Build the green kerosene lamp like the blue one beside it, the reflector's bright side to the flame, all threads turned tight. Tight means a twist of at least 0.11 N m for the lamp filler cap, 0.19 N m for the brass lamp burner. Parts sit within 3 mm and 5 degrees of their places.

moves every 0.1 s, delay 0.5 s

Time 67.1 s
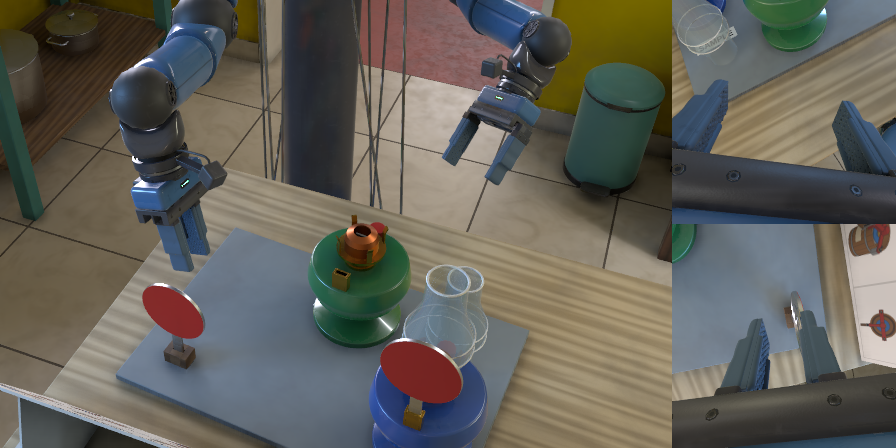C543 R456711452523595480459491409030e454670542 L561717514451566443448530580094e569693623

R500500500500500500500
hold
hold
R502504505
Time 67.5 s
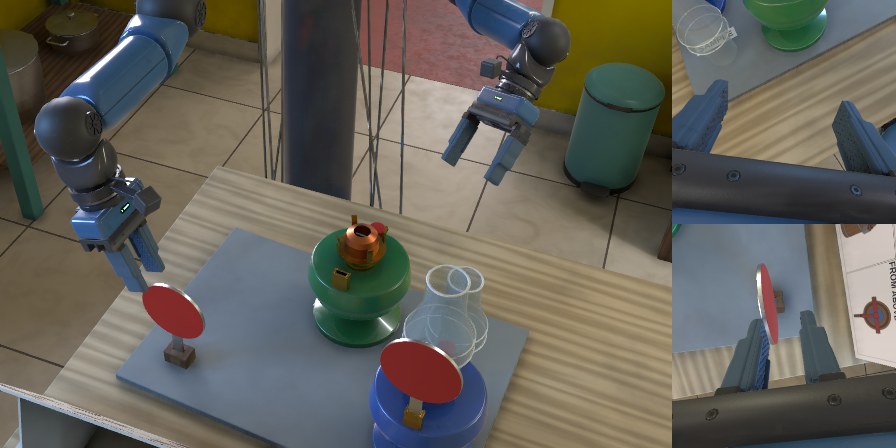C543 R446714449531594487461500408030e447661535 L560717514451566443448530580094e569693623

R505509510500501500500
R508515510500502500500
R510520508
R509522504
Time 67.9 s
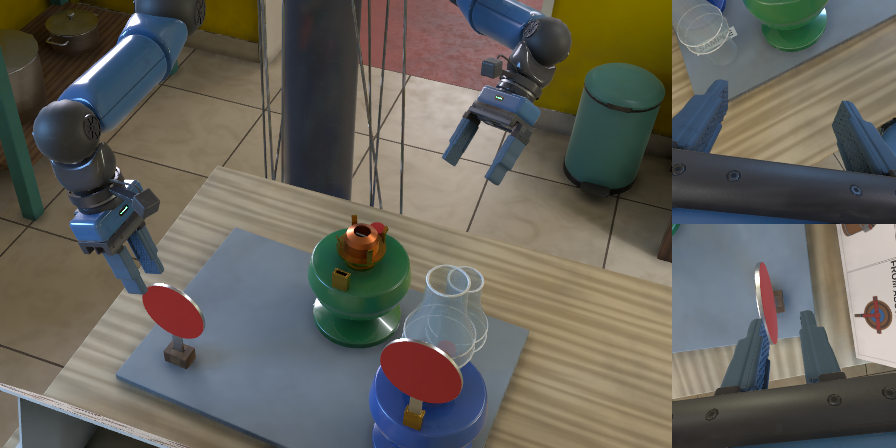C543 R446714449531594487461500408030e447660534 L561717514451566443448530580094e569693623

R507521499
R506518497
R505515497
R504512498
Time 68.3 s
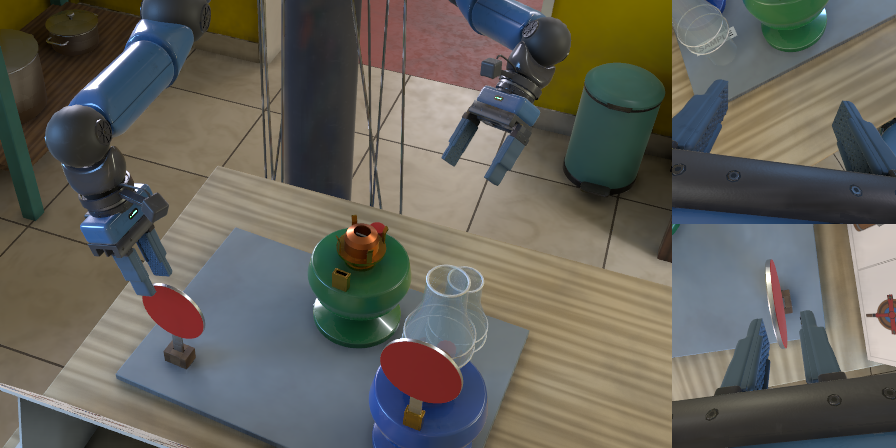C543 R449719452531594486459500409030e448665538 L561717514451566443448530580094e569693623

R503508499
R502503500
hold
R500500500500500500470
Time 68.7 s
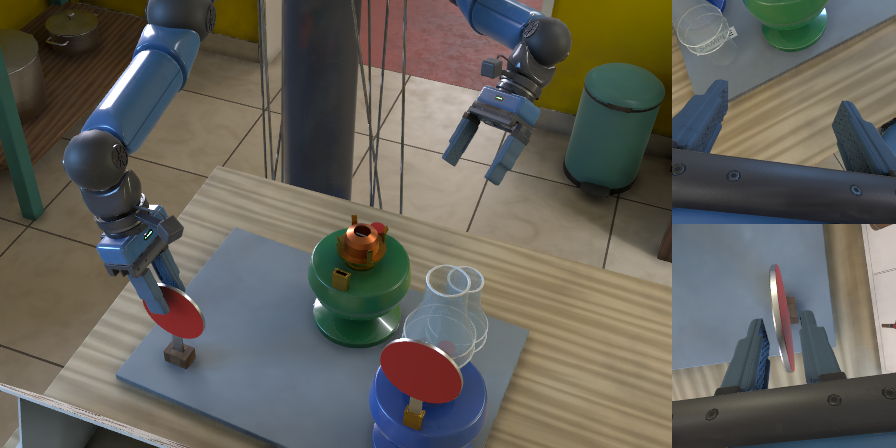C543 R452729452531594486459500409030e450665538 L561717514451566443448530580094e569693623

hold
hold
hold
hold
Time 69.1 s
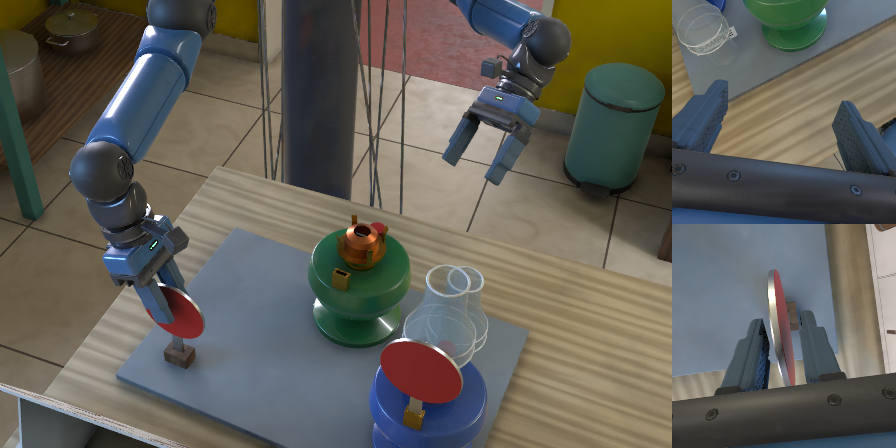C543 R453731451531594486459500409030e451665537 L561717514451566443448530580094e569693623

hold
hold
hold
R500492501
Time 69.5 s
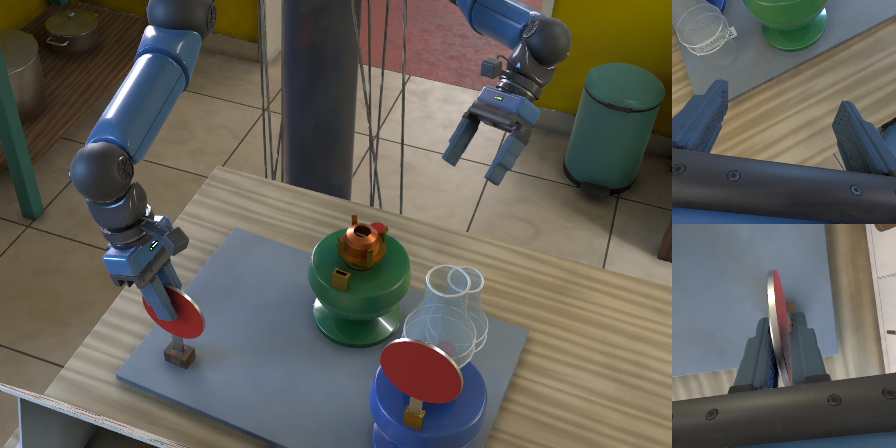C543 R453732451531594486459500409008e450664537 L561717514451566443448530580094e569693623

R500483501500501500500
R503476501500502500500
R509471502499504500500
R522470506499510500500
R534471509500514501500
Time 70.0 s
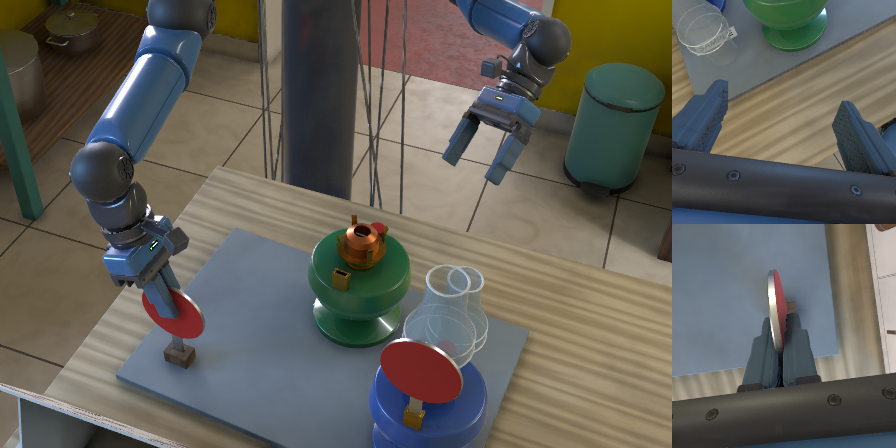C543 R453730451531594486459500409008e451665537 L561717514451566443448530580094e569693623

R540473511500515501500
R542474511500515501500
R541474511500512501500
R540473511500508500500
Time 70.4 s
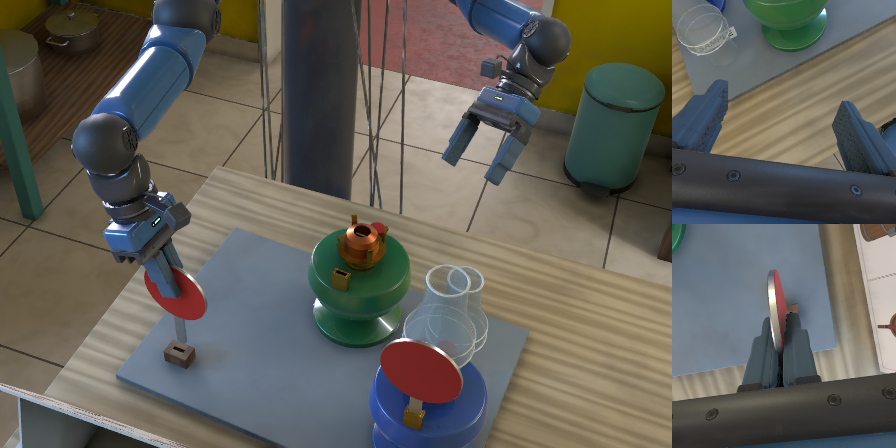C543 R456720452530594483454499411008e452667540 L560717514451566443448530580094e569693623

R540472510500502499500
R540472510500497499500
R542473510500492499500
R543476509501488499500
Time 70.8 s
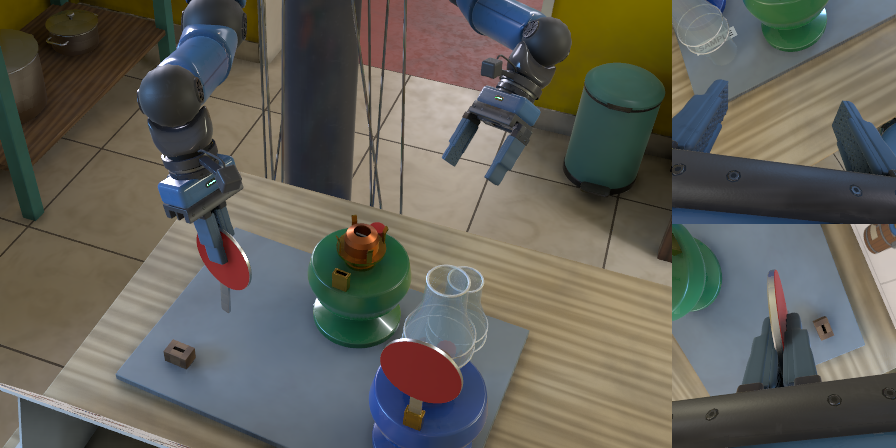C543 R474708457523594477435498424008e461674546 L561717514451566443448530580094e569693623

R540482508501486498500
R534489507501486498500
R522497505501490499500
R511503503500494500500
